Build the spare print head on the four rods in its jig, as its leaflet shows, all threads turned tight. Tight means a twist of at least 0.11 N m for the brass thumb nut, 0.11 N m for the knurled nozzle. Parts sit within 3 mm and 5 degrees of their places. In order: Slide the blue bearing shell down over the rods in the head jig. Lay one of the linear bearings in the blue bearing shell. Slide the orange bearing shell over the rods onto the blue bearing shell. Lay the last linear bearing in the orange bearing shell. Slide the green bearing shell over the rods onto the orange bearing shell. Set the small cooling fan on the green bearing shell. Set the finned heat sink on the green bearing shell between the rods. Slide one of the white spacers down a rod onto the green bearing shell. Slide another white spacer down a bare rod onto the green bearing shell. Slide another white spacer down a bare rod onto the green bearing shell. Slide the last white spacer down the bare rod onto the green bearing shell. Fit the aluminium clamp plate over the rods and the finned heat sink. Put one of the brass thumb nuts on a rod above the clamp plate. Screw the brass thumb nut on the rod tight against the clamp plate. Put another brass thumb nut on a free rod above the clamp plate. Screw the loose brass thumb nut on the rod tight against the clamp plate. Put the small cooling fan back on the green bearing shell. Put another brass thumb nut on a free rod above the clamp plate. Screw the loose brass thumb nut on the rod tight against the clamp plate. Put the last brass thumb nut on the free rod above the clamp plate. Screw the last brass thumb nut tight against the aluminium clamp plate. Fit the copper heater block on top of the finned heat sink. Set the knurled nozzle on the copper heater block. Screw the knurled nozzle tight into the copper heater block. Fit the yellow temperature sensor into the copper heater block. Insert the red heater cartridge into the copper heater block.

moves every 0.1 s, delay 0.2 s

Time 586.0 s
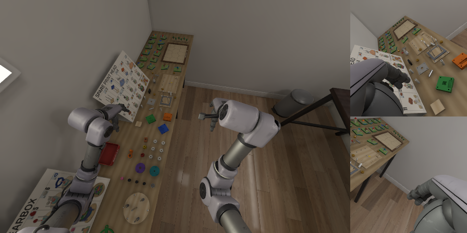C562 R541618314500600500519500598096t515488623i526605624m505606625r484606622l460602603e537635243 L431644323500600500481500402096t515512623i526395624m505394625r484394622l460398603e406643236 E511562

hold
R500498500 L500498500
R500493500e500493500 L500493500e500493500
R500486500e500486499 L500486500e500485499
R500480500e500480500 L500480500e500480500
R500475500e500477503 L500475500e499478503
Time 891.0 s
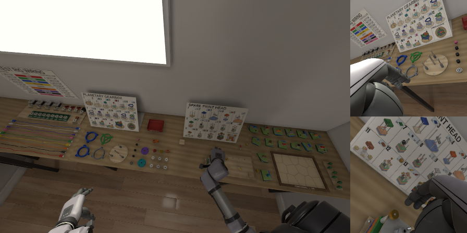C557 R560702302515599496524500597067t515510626i524589627m505595625r485597622l462596606e572643203 L404667246500600500546500411096t515512623i526395624m505394625r484394622l460398603e447643154 E472558

R504525499i500502499
R504523499
R503520500
R502515500
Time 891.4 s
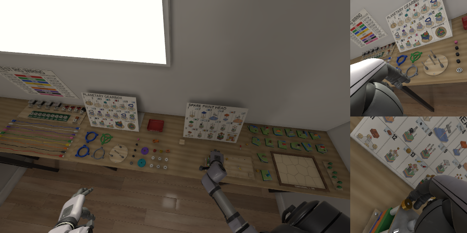C557 R562713302515599496524500597083t515498625i525596626m505596625r485597622l462595607e575644205 L404667246500600500546500411096t515512623i526395624m505394625r484394622l460398603e447643154 E472558

R501509499
R501504499
hold
hold
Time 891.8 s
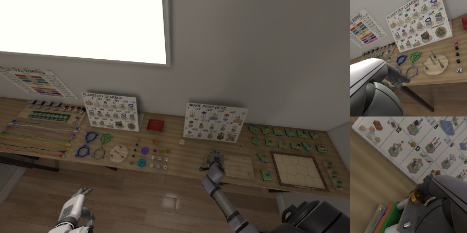C557 R562719302515599496524500597083t515497624i525596625m505596625r485597622l462595607e575644207 L404667246500600500546500411096t515512623i526395624m505394625r484394622l460398603e447643154 E472558

hold
R500501500
R500502500
R501503500
R501504500
R501504500
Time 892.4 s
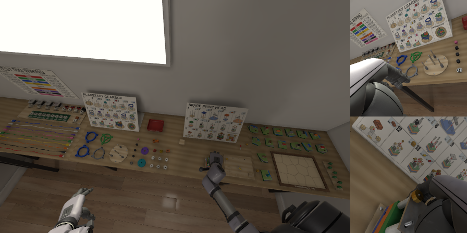C557 R562720302515599496524500597084t515497624i525596625m505596625r485597622l462595607e575644207 L404667246500600500546500411096t515512623i526395624m505394625r484394622l460398603e447643154 E472558

R500504500
R500504500
R500504500
hold
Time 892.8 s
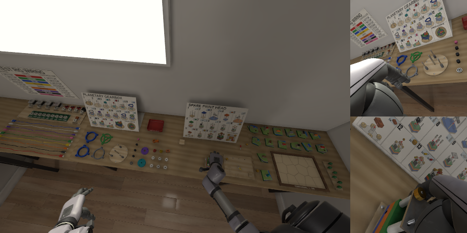C557 R563721302515599496524500597084t515497624i525596625m505596625r485597622l462595607e576645208 L404667246500600500546500411096t515512623i526395624m505394625r484394622l460398603e447643154 E472558

R501502500
hold
hold
hold
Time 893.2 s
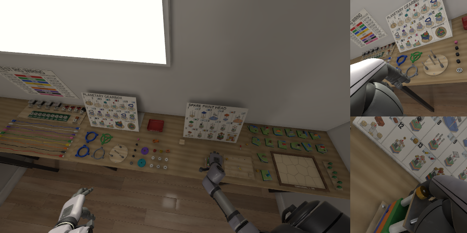C557 R563722302515599496524500597084t515497624i525596625m505596625r485597622l462595607e576645208 L404667246500600500546500411096t515512623i526395624m505394625r484394622l460398603e447643154 E472558

Rt500503500m500498500r500497500
Rt500505500m500495500r500495500l500498501
Rt500505500r500495500
Rt500505500m500495500r500495500l501497501
Rt500505500m500495500r500495500l501496501
Rt500505500m500495500r500495500
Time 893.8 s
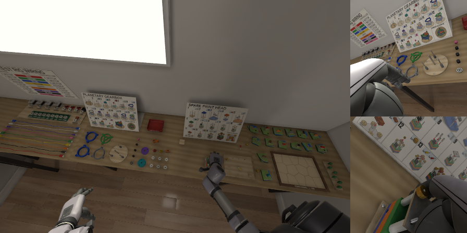C557 R563723302515599496524500597077t515502624i525596625m505592625r485592622l462594607e576645208 L404667246500600500546500411096t515512623i526395624m505394625r484394622l460398603e447643154 E472558

Rt500505500m500495500r500495500l501497501
Rt500504500m500495500r500495500l501495501
Rt500504500m500495500r500495500l502492501
Rt500504500m500495500r500495500
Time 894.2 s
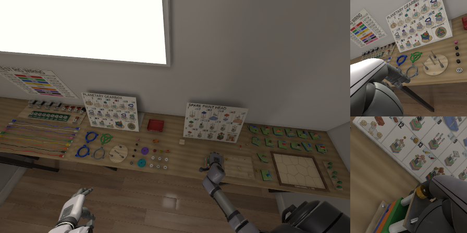C557 R563723302515599496524500597068t515508624i525596625m505586625r486586622l463589608e576645208 L404667246500600500546500411096t515512623i526395624m505394625r484394622l460398603e447643154 E472558

Rt500504500m500495500r500495500l501495500
Ri500497501m500499500r500502500l500501500
Rt501517498i499490501m500496499
Rt502530494i499484501m500493498
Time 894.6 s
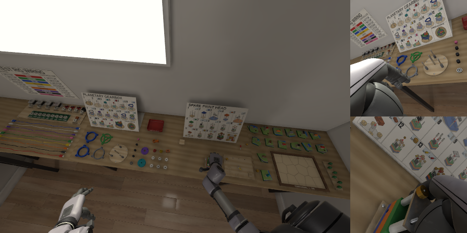C557 R563723302515599496524500597063t515511624i525596625m505581626r486580622l465581609e576645208 L404667246500600500546500411096t515512623i526395624m505394625r484394622l460398603e447643154 E472558

Rt502534492i499485500m500490497r500498500
Rt503535491i499490499m500485497r500495500
Rt504536490m500482496l501497500
Rm500482497l501496500
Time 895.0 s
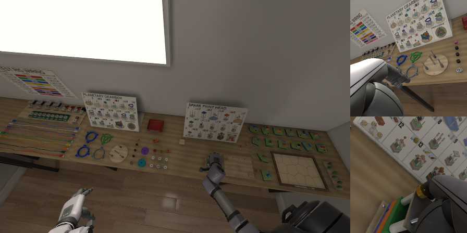C557 R563723302515599496524501597053t515514624i524583626m505582625r486583622l464583609e576645208 L404667246500600500546500411096t515512623i526395624m505394625r484394622l460398603e447643154 E472558

hold
R500500500
R501500499
R502500498
R503500497
R503501496
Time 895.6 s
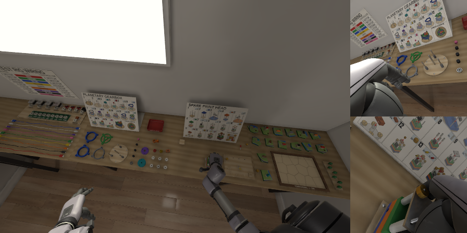C557 R563722301515599496524501597052t515515624i524583626m505582626r486582622l465579609e576645208 L404667246500600500546500411096t515512623i526395624m505394625r484394622l460398603e447643154 E472558

R502501496
R502501497
R501501498
hold
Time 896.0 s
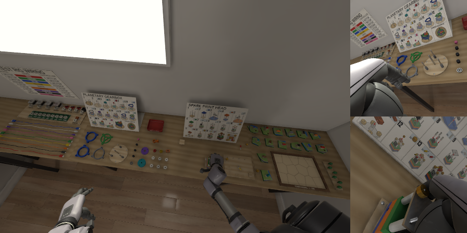C557 R564722300515599496524500597052t516515624i524583626m505582626r486582622l465579609e577644207 L404667246500600500546500411096t515512623i526395624m505394625r484394622l460398603e447643154 E472558

hold
R501501499501499500500
R501501499501498502500
R502501499501497504500
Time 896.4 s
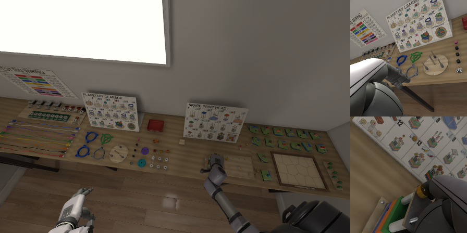C557 R564722300514599496524500597052t516515624i524583626m505582626r486582622l465579609e577644207 L404667246500600500546500411096t515512623i526395624m505394625r484394622l460398603e447643154 E472558

R502501499501496505500
R503501499501496505500t501535490i501494500r500496499
R503501499501496505500i501494500
R502501499501496505500i501494500
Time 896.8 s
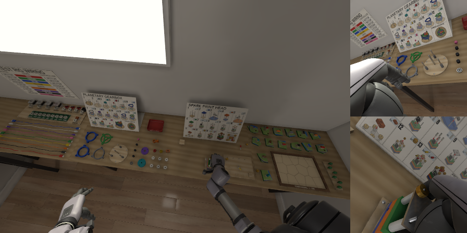C557 R564723300508600498520500598052t516515624i524583626m505582626r486582622l465579609e580643206 L404667246500600500546500411096t515512623i526395624m505394625r484394622l460398603e447643154 E472558

R502502499501496505500i501493500r500496500
R502502500500496504500t501534491i501493500r500496500
Ri501493500m500481496r500496500
Ri501493500r500496500
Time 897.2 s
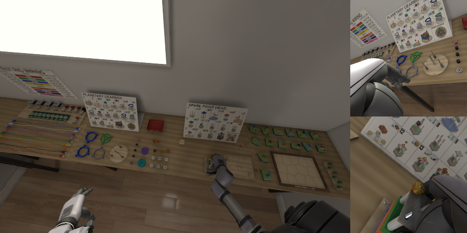C557 R565723299502600500514500599052t516516624i524583626m505583626r486582621l465579609e585641205 L404667246500600500546500411096t515512623i526395624m505394625r484394622l460398603e447643154 E472558

R500502500500500501500i501493500r500496500
Ri501493500r500496500
Ri501493500r500496500
R500500500500500500500i501493500r500496500
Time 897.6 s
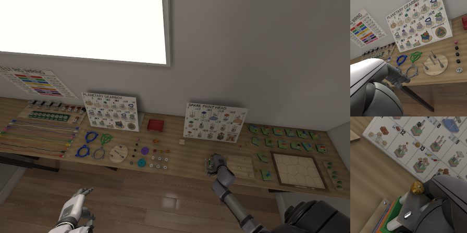C557 R565723300500600500512500599052t516516624i524583626m505583626r486581621l465579609e587641205 L404667246500600500546500411096t515512623i526395624m505394625r484394622l460398603e447643154 E472558

Ri501493499r500496500
Ri501493499r500496500
Ri501493500r500496500
Rt500529493i501494500m500484497r500496500
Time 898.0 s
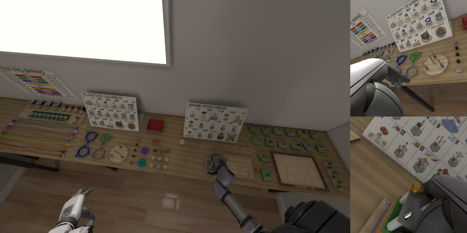C557 R565723299501600500512499599052t516516624i524583626m505583626r486582622l465579609e587641205 L404667246500600500546500411096t515512623i526395624m505394625r484394622l460398603e447643154 E472558

Rt500512498i501498500m500493499r500498500
Rt500499500i500500499m500499500r500501500
Ri500501500m500501500l500501500
Ri500501500r500501500
